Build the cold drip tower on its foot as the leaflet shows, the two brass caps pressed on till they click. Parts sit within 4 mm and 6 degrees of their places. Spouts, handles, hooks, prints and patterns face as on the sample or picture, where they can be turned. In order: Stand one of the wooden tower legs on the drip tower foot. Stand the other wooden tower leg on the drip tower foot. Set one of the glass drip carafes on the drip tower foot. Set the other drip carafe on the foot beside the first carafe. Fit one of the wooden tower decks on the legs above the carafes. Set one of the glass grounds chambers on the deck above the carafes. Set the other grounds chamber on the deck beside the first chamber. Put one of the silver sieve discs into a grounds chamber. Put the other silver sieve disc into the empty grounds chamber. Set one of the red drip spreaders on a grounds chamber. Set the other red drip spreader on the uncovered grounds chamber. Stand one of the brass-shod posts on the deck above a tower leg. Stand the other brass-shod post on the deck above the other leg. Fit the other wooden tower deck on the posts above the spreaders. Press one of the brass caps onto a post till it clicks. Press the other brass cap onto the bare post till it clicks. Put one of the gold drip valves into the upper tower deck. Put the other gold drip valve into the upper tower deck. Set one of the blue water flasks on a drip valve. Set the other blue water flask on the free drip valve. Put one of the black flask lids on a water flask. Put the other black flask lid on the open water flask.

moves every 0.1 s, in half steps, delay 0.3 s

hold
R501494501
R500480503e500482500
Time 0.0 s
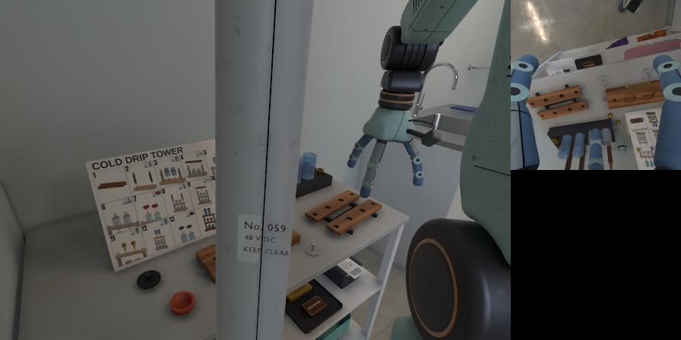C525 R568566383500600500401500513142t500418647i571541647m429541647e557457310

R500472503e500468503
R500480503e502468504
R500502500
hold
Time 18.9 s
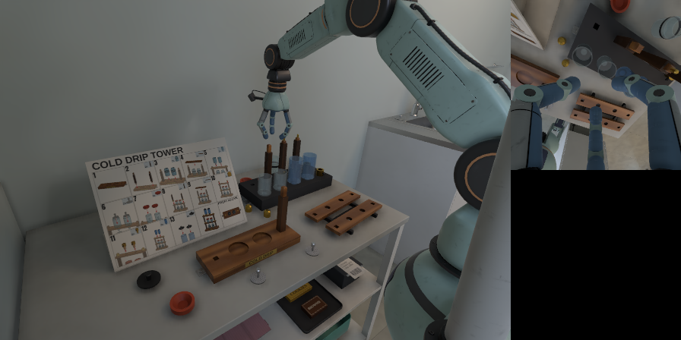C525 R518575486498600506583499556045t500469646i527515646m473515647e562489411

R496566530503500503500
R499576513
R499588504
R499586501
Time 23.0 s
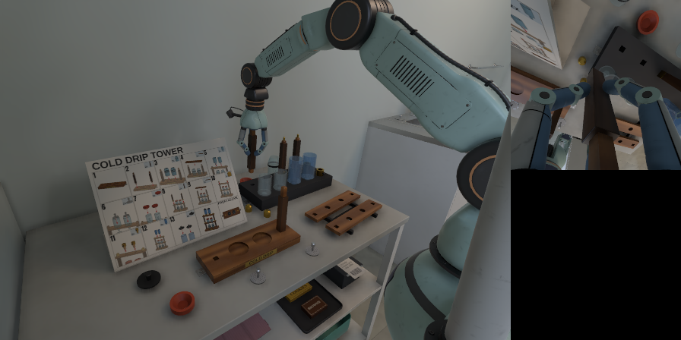C525 R499588471496600506582500557018t500484645i517508646m485507646e552491406

R472526402
R474528403497500500500
R475528404
R475526401
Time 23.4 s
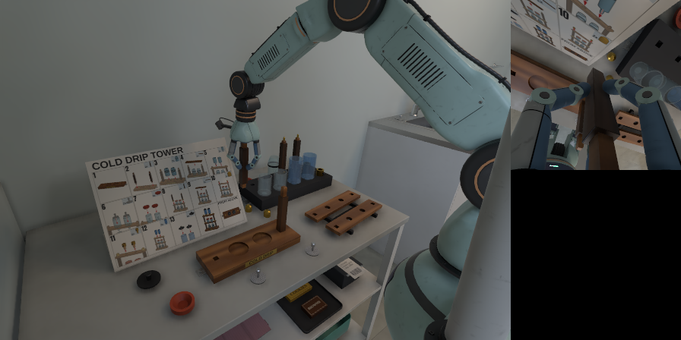C525 R493592450496600506582499557018t500484645i517508646m485507646e550484396

R474526403
R471524403
R471526403
R471528406
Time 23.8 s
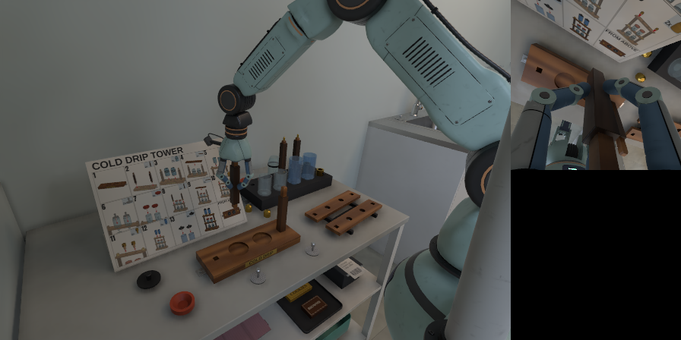C525 R487598428497600505582500557018t500484645i517508646m485507646e546481387

R471532417
R476536433
R483534451
R489524471
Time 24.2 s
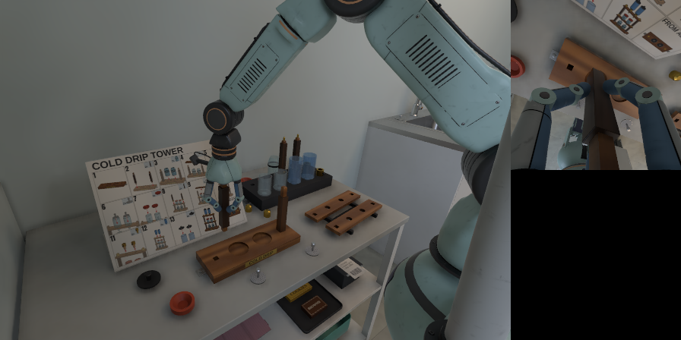C525 R481604407497600505582500557018t500484645i517508646m485507646e540481379

R495512487
hold
hold
hold
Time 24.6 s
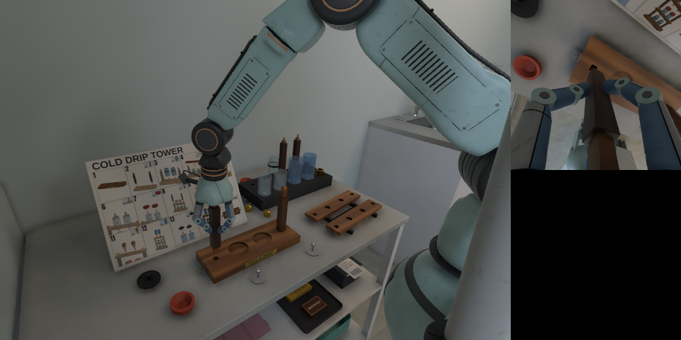C525 R477611396497600505582500557018t500484645i517508646m485507646e535484375

R500510500499500499500
R500520500500502497500
R500522500
R500520500t500510495i482492490m520493489
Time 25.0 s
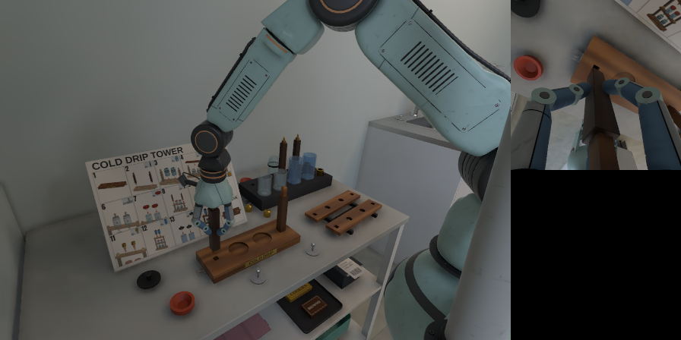C525 R477612395497600505582500557018t500484645i517508646m485507646e535485375

R500520500501500499500
R501520501
R500520500
R500526500
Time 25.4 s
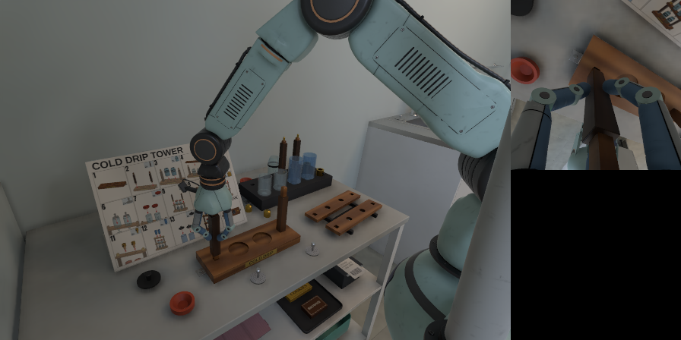C525 R477616395498600505582499557018t500484645i517508646m485507646e533488375

R501530501
R501530501
R501528501
R500526500t500509496i480494490
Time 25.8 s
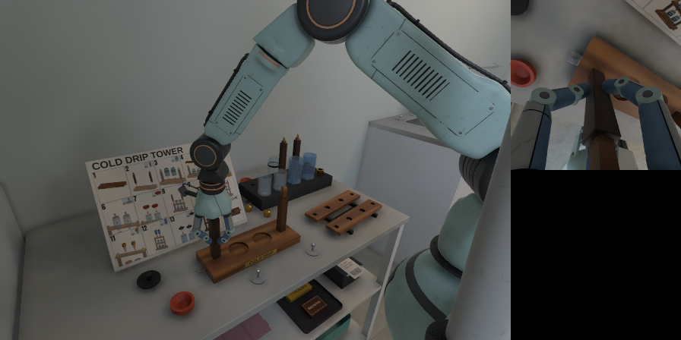C525 R477619395498600505582498557017t500485645i518507645m486508646e531490376

Rt500510495i482493491m517490490
hold
R503524500
hold
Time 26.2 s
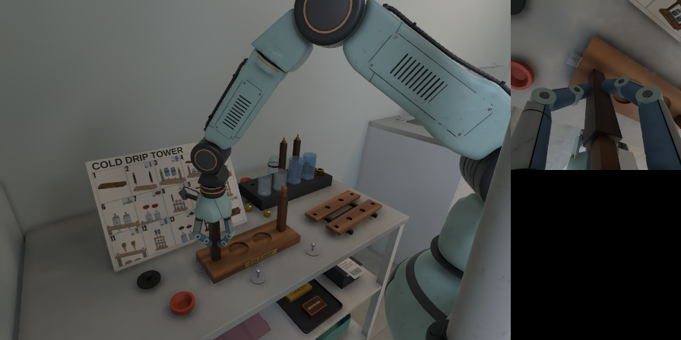C525 R477621395498600505582499557017t500486645i518507645m486508645e530491376

R503522500
R501512499
R501502499500500500500t500507497i486495494m513494493
R501498499t500502499i495498498m505498498
R500496500t500499500i501500500m499501500
R500496500t500497500i502501500m497502500
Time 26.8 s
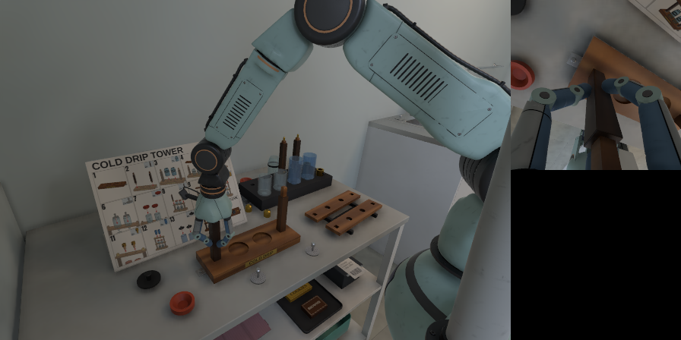C525 R477621395498600506582499557017t500486644i518507645m486506645e530491376

Rt500495500i504502500m496503500
Rt500490501i506506500m492506500
Ri505506500
Rt500493502i502504501m495504501
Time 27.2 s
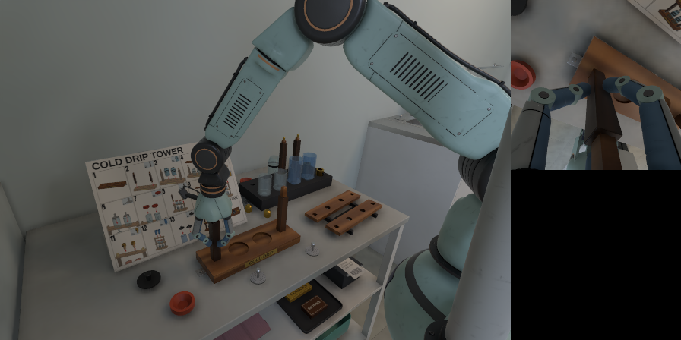C525 R477621395497600506582499557021t500484645i520507646m484507646e531490376

R500494500t500497501
R500480500t500498501
R501464499m500501500
R501450499
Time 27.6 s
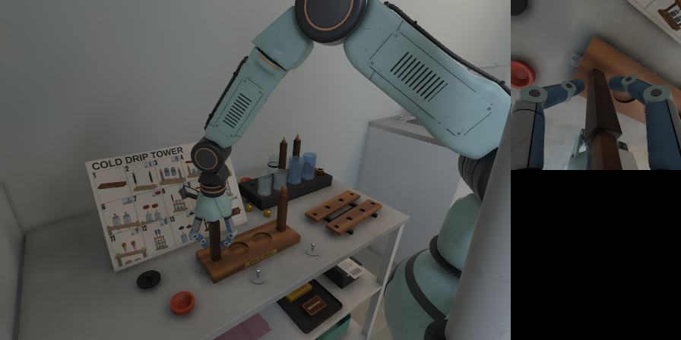C525 R477620395497600506582499557037t500475646i525513646m477512646e531490376

R500440500i499501500
R499438501
R499436501
R500438500
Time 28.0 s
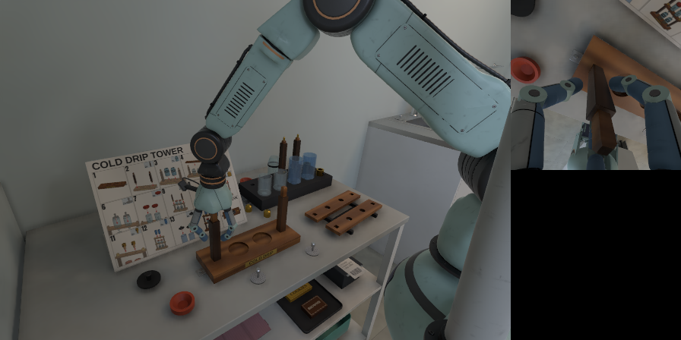C525 R477613395497600506582499557039t500473647i525513647m476514647e534486375

R501440501
R503442508500502500500
R509446528499508504500
R518452556499516510500
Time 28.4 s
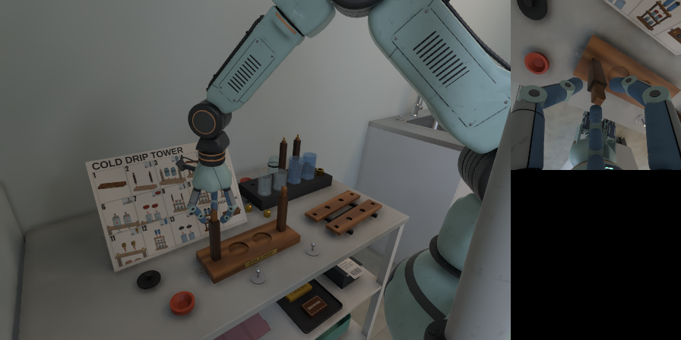C525 R477599395497600506582499557039t500473647i524514647m476514647e540478372

R527462579499520513500t500489500i509505500m491505500
R533476593499524513500t500478500i519511500m481511500
R535486603497526514500
R536494604497526514500
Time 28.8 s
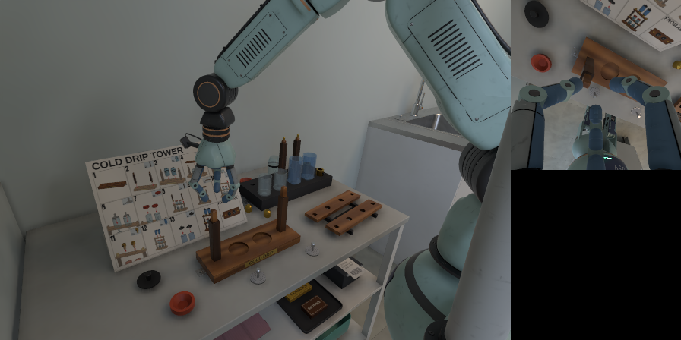C525 R479587402494600506586503551039t500473647i524514647m476514647e548473373

R538500605499526516500
R539506601500526514500
R539512601500526514500
R538518602500526514500
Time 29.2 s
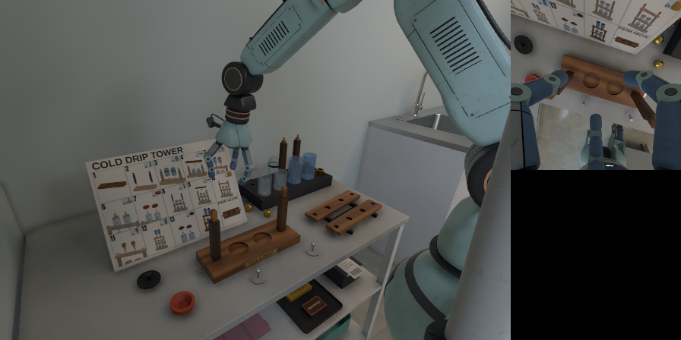C525 R486583423484599506593513534079t500452647i541524647m459524647e555471381

R535522603499526516500
R530526601500526517500
R525528601502526516500
R515528603500526514500
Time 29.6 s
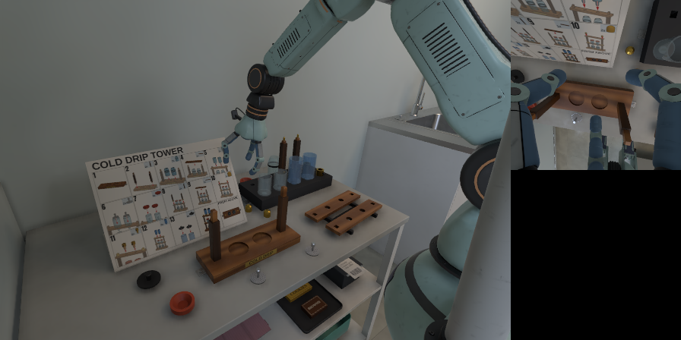C525 R494586446475596509596524515082t500451647i542525647m457525647e559474391

R497526605499526516500
R475522601499526516500
R458520593499526516500
R442520589500528517500
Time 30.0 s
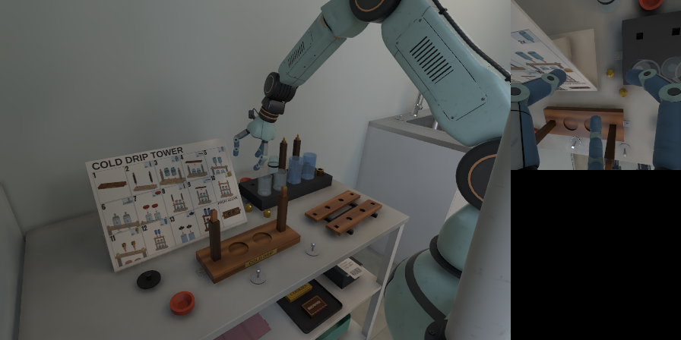C525 R499591468466593514594535496082t500451647i543525647m457525647e561482403

R432526579502526516500
R425536569502526516500
R426548560500526517500
R433556549500526517500
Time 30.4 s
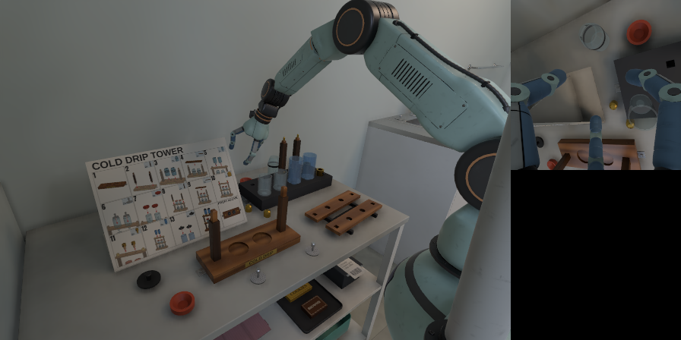C525 R491596490459589520586545477082t500451647i543525647m457525647e557497414

R447552535500522514500
R464540521502514510500
R479526510500508506500
R492512503500504503500
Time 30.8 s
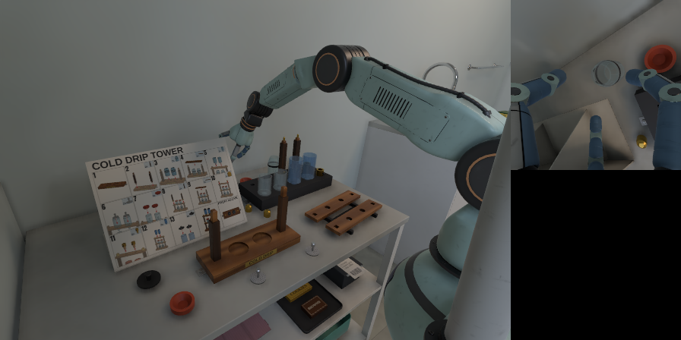C525 R476605504454584528575554461082t500451647i543525647m457525646e550518421

R497502500
hold
hold
R499514499
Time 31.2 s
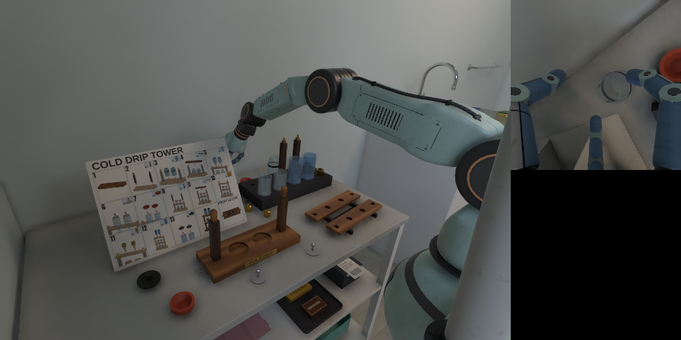C525 R471612507452582531569557456082t500451647i543525647m457525647e548528422

R499532499
R501552499
R501562499t500505500i496497500m504498500
R500564500
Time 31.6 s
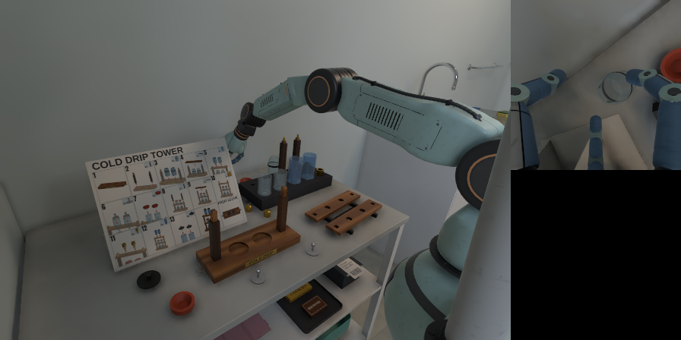C525 R471612507452582531569557456082t500451647i543525647m457525647e548528422

R500560500t500505500m504498500
R500546500t500505500i496497500m504497500
R500530500t500505500i495497500m504497500
R500516500t500505500m504497500
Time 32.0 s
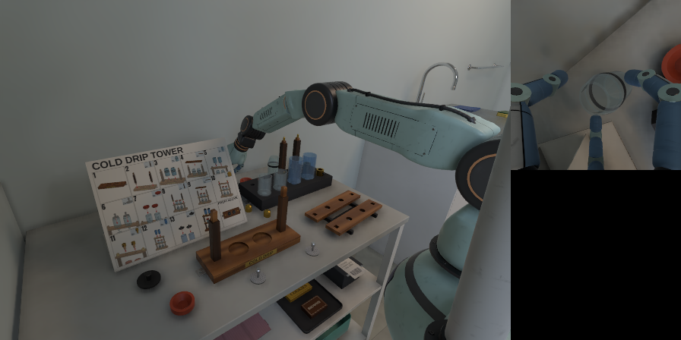C525 R471625507452582531569557456076t500454647i540523647m460523647e547537423

Rt500505500i495498500m504498500
Rt500505500i495497500m504498500
Rt500505500i495497500m505498500
Rt500499500i498499500m504498500
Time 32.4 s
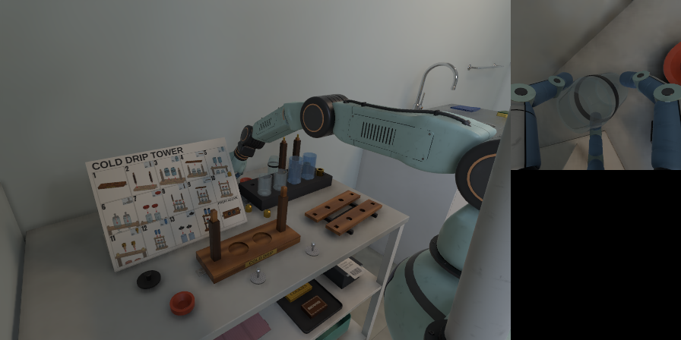C525 R471632507452582531569557456066t500460647i536520647m464521647e547544423

Rt500503499i496497499m504498499
Rt500509497i489494496m510494497
Rt500515496i483490494m515491495
R500498500t500514496i481490493m517491494
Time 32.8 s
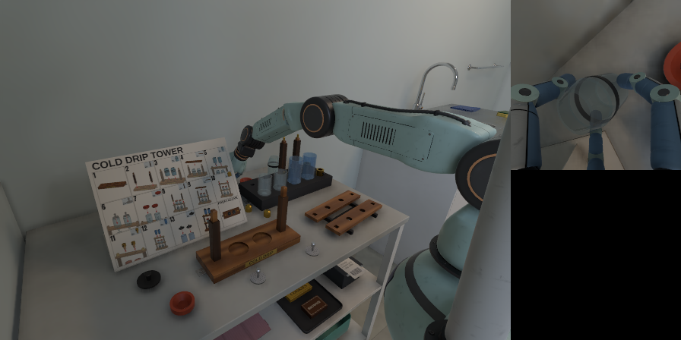C525 R471632507452582531569557456060t500462647i533519647m467519647e547544423

R500486500
R500472497m517491494
R510448490t500506499i481492494m518493495
R522428477500496500500i481493494
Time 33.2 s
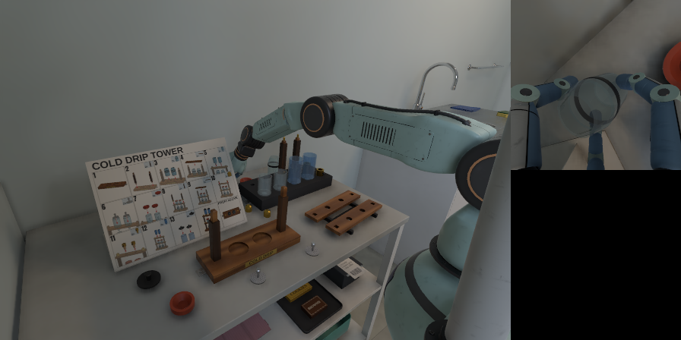C525 R471631506452582531569557456052t500470645i531517646m468517646e547544423

R537420461500492497500m519494494
R550426448498488496500t500507498
R555432439498482496500i482494494
R558440434497480494500i481494494m519495495
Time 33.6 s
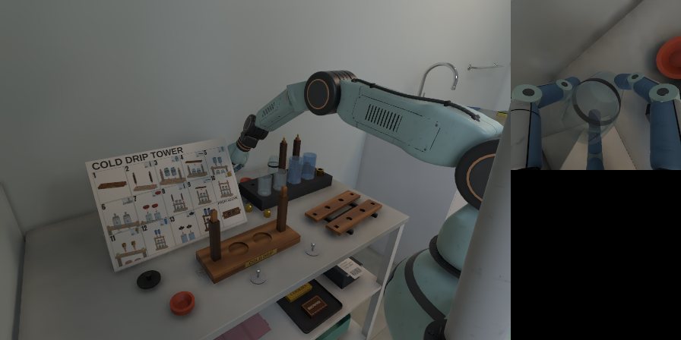C525 R476617502451582530571557458050t500470645i530516646m468516646e549522421

R559448427497480494500
R558454422497478494500i481495494m519495494
R555460417497478494500
R549470411497478494500i481495494
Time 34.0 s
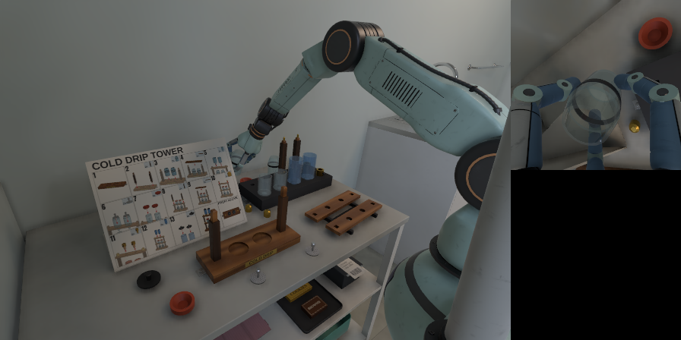C525 R486605489451584524577555466050t500470645i530516646m468517646e555504417

R539484402498478493500t500506498m519495494
R528500396498478493500m519496494
R511516394497478494500t500505498i481495494
R495528398497478494500
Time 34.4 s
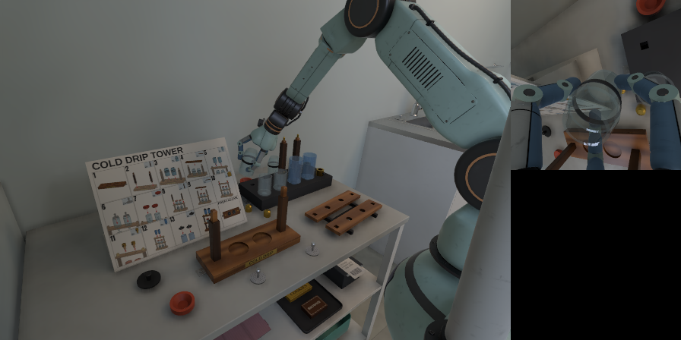C525 R498598471451585516583552478050t500471645i530517646m468517646e562487408

R484534398497478494500i481496494
R480536400498480496500m520496494
R480532400498480496500t500504499
R480528400498480496500
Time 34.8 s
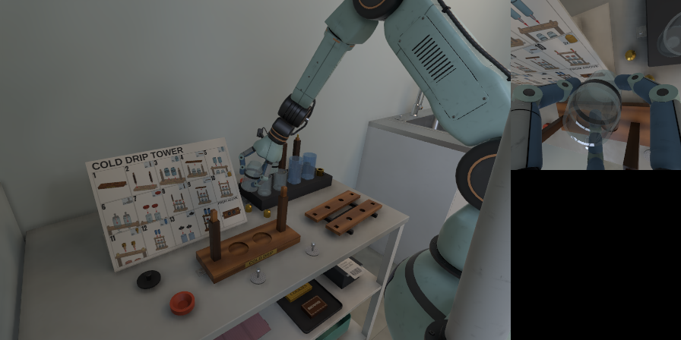C525 R499602448453588508587548492050t500471645i530517646m468517646e562479401

R480530400497478494500m519496494
R482536403497478494500m520496494
R485544414498480496500
R490548429498482496500t500503499
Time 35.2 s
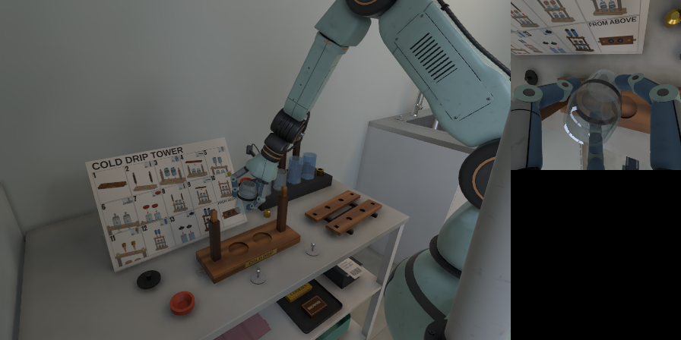C525 R495609426455589500589545505050t500471645i530517646m469518646e556479395

R493542452497486497500i481496494
R497530472499490499500
R498514487
Ri480496494
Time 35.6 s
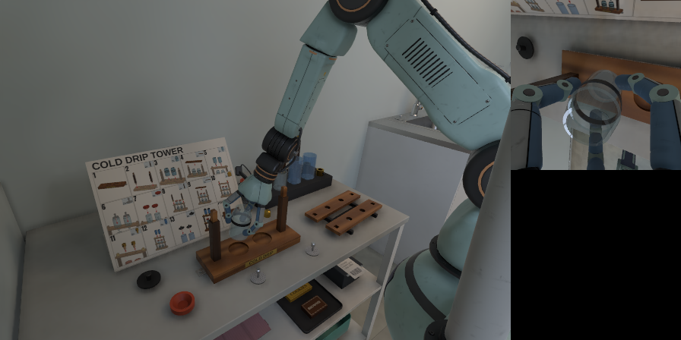C525 R492618409459591493589542517051t500471645i530517646m469518646e548482392

hold
Rt500502499i480497494
Rm520497494
R500500500501500496500t500502500
R499500499501500490500
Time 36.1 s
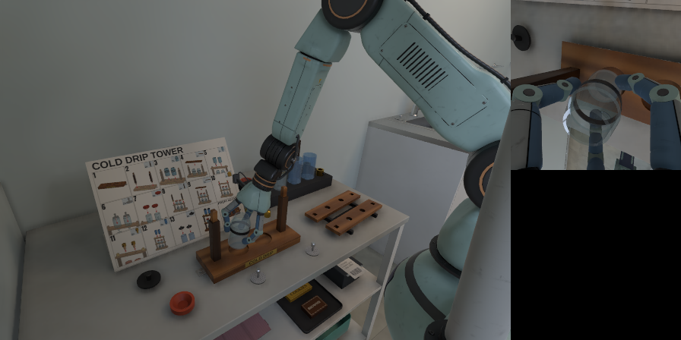C525 R492621406459591492589541520051t500471645i530517646m469518646e546484392

R496502499501500484500
R494502500502500483500
R494502503504500484500
R497500503503500489500
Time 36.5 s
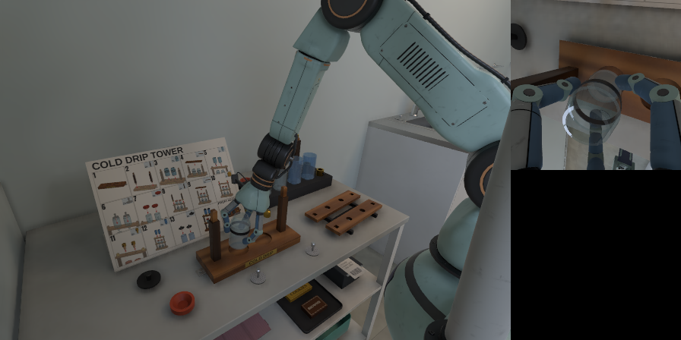C525 R492621406464593492591537520051t500470646i530518646m469518646e545484391

R499500501501500493500
hold
hold
hold
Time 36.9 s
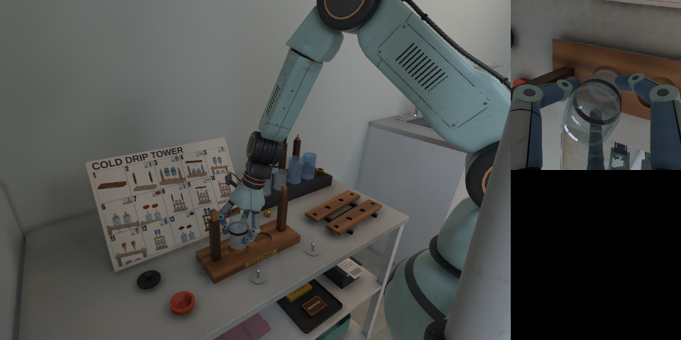C525 R491622406473596494594528521051t500470646i530518646m469518646e543485389

R500502500
R500506500
R500510500500500503500
R503510500
R503512500
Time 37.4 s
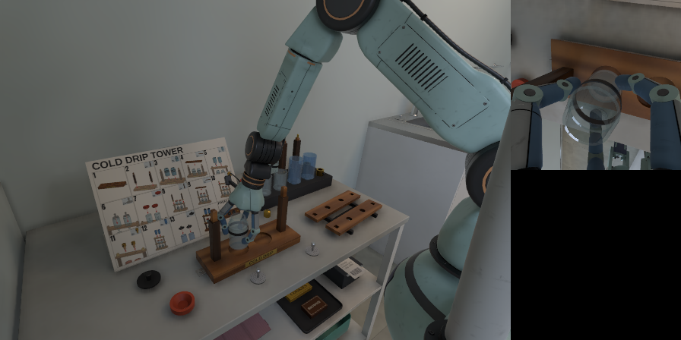C525 R491622406474596494594527521051t500470646i530518646m469518646e543485389

R500512500
R500512500
R501510501
R501510501
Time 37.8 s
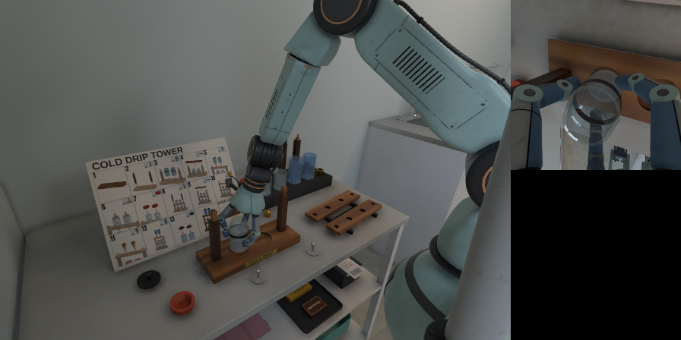C525 R491625406473596494594528521051t500470646i530518646m469518646e542487390

R500510500
R500510500
R500506500
R500502500
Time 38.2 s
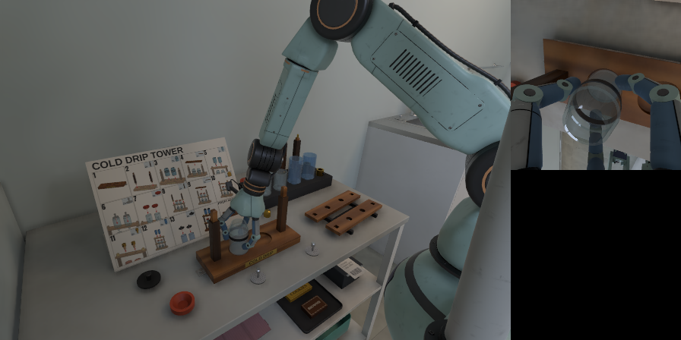C525 R491627407473596494594528521051t500470646i530518646m469518646e541489391

hold
hold
R500500500t500501500i488497497m512497497
R500498500t500501500i498500500m502500500
Rt500498500i501501500m499501500
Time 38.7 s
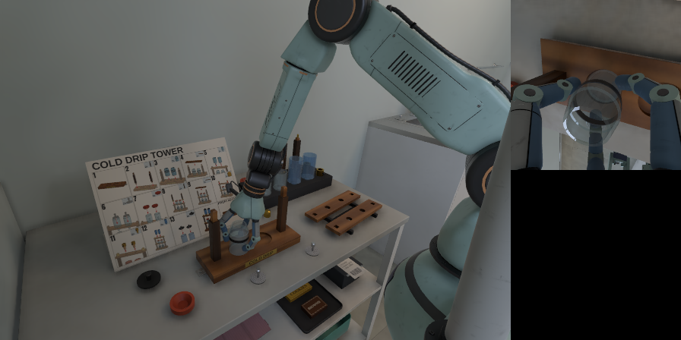C525 R491628407473596494594528521051t500470646i530517646m468518646e540490391

R500498500t500496500i503502500m497502500
Rt500489500i506504500m494504500
Rt500486501i511507500m489507500
Rt500488501i507504500m493504500
Rm497502500
Rt500497500
